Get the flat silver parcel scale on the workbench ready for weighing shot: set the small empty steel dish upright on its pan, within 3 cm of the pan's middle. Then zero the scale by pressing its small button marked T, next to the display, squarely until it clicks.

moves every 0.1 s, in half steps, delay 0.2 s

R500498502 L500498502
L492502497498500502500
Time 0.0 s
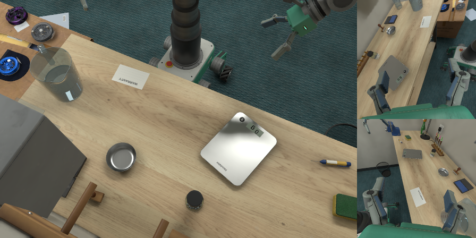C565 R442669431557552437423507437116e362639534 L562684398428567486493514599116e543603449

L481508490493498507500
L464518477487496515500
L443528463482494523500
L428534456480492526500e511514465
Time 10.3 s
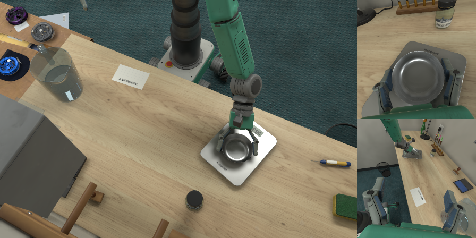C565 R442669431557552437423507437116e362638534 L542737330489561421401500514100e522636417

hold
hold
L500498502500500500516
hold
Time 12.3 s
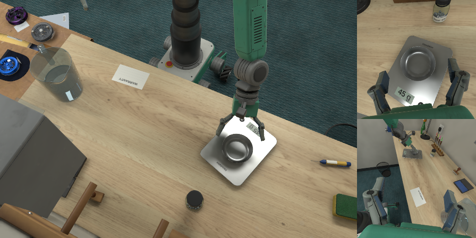C565 R442669431557552437423507437116e362638534 L543725338491577437401500513116e541617426

hold
hold
L503498510506500501460
L506500521512500499460
L511498533520500498460
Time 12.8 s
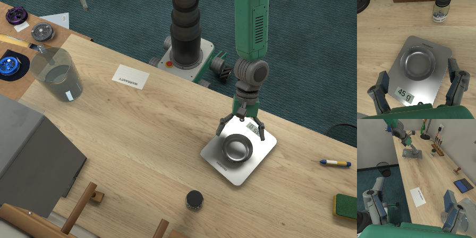C565 R442669431557552437423507437116e362638534 L543725338491577437401500513116e544616425

L514500543528500496500
L516500548533500495460
L516504550535500495460
L514508549537500495460
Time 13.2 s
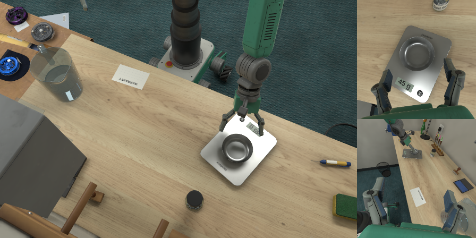C565 R442669431557552437423507437116e362638534 L545726346493587451401500513081e569614425

L514512549539500495460
L512522547537500495465
L509528539535500495500
L506532529532500497500
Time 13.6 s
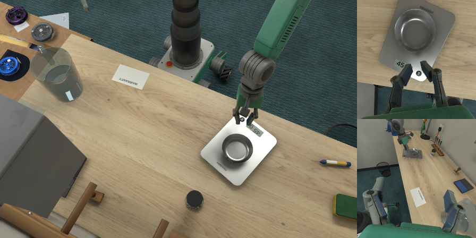C565 R442669431557552437423507437116e362639534 L548728356497597476401500513017e586621422

L504530518526500496500
L503522510516500497500
L499514506508500499500
hold
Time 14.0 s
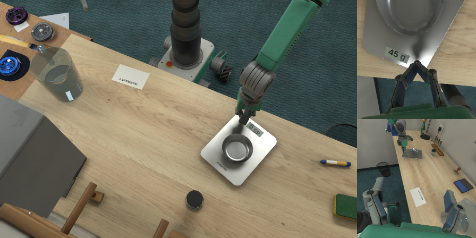C565 R442669430557552437423507437116e362639534 L550736361500600498401500514000e588628416

hold
hold
L500496502
hold
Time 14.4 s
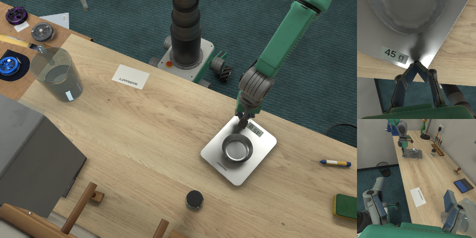C565 R442669431557552437423507437116e362639534 L550737361500600500401500513000e588629415

L500502502
L500506502
L500508502
L498508502
L498508502
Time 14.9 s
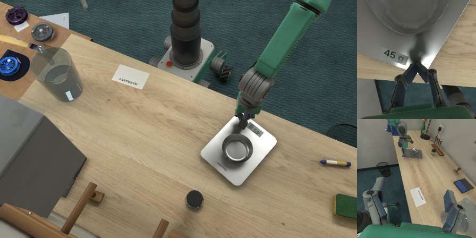C565 R442669431557552437423507437116e362639534 L550739361500600500401500513000e588630414

L498508502e487504491
L500510502
L500496502e502506496
L500496502
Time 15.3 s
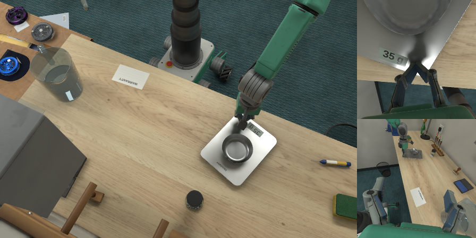C565 R442669431557552437423507437116e362638534 L550740361500600500401500513000e587630413

hold
hold
hold
hold
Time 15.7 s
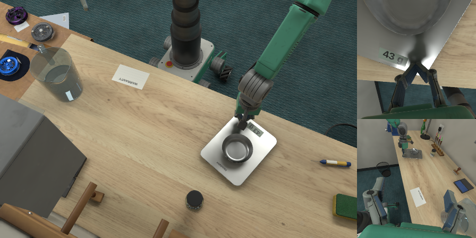C565 R442669431557552437423507437116e362638534 L550740361500600500401500513000e588630414

L500484504500500500540
L500470504496500500540
L499462506484500503540
L499458508472500504540
